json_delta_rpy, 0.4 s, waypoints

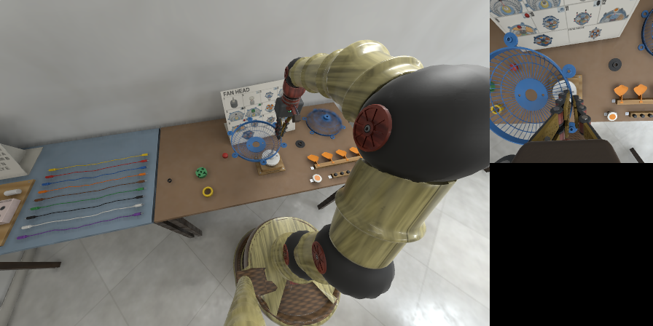R 511 -52 225, 1 2 -100, 6 -100 -2, 5. Base. Camera 42 181 789, 51 -8 -86, -15 -99 0

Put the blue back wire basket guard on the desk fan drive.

{"arm": {"position": {"x": -18.6, "y": -79.5, "z": 0.5}, "rotation": {"roll": -0.5, "pitch": 0.4, "yaw": -0.1}, "grip": 0.00}}
